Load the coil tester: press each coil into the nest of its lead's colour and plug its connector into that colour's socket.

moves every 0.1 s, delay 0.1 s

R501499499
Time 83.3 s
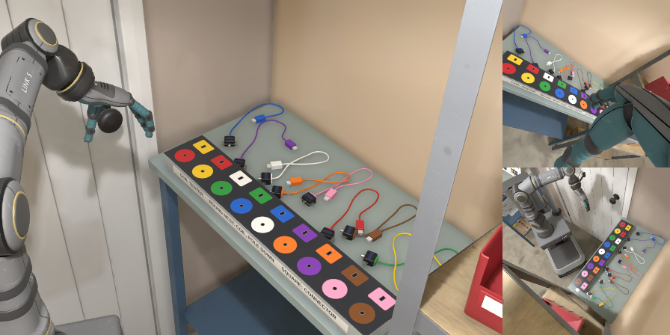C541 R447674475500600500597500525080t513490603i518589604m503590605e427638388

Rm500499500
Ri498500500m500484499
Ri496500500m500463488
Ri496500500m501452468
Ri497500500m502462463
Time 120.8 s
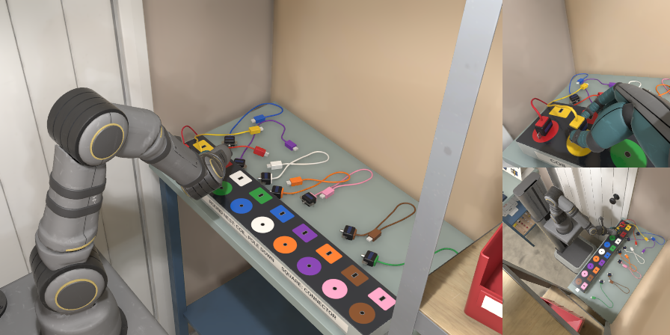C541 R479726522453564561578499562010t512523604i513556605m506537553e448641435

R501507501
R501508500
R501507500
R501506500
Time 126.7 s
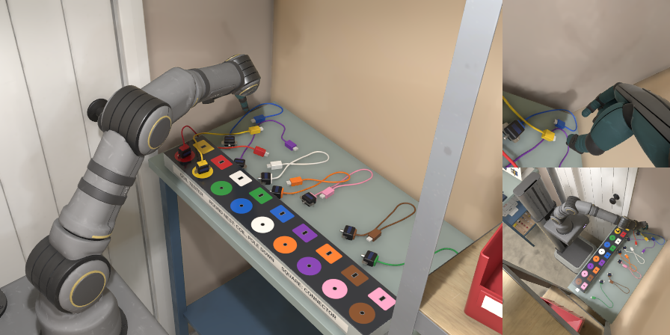C541 R500715560517596524490478597020t513517604i512562605m506536563e460655458

R505527515496487480500
R506534513496488481500
R505538511496490484500
R505538508498493489500
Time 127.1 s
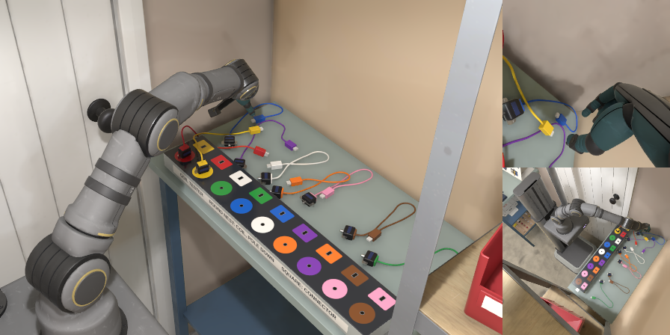C541 R503724565535591523471487595020t513517604i512562605m506536563e462661464

R504530505499496494500
R503518502
hold
hold
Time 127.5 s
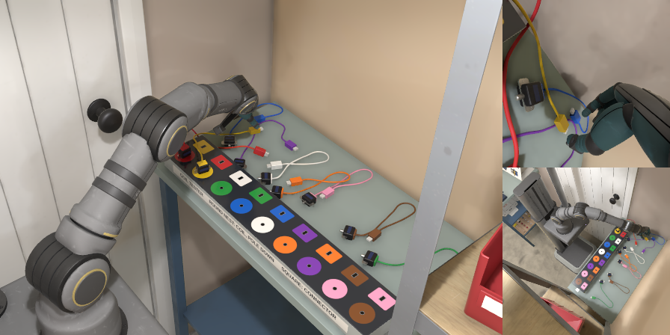C541 R504734568542588523464493593020t513517604i512562605m506536563e465666467

hold
hold
R500504501500500498500t499504500i500495500
R500508503501499496500t500507500i501492499m500500499
R499513504501499494500t499501501i500498500m499500500
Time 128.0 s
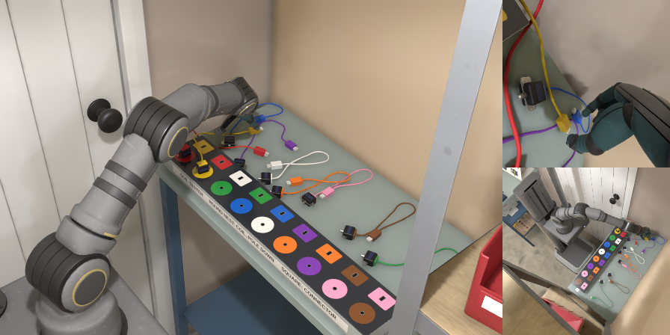C541 R504735568543587523464493593019t513517604i513562605m506536563e465666467

R499516504501499493500t500503500i500495499
R499516503501499494500t501513496i502486496m500500498
R500515501t500501500i500501500m500501500
R500511500i500504501
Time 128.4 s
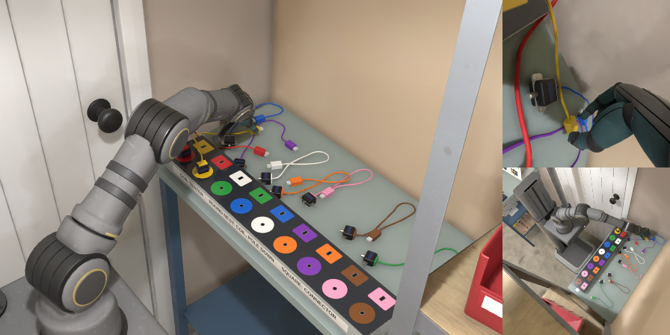C541 R504740570549584525463494593009t513523604i513554604m505536562e465668469

R501507499t499493502i498509502m500500501
Ri499504501
Ri499501500
hold
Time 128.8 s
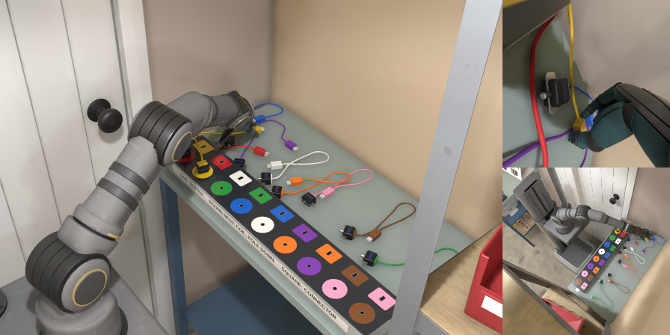C541 R504743570550583525462494592013t512521605i513558605m505537562e466670469

hold
Rt500506500i500495500
hold
Rt500506500
R500500500t501506500i501495500
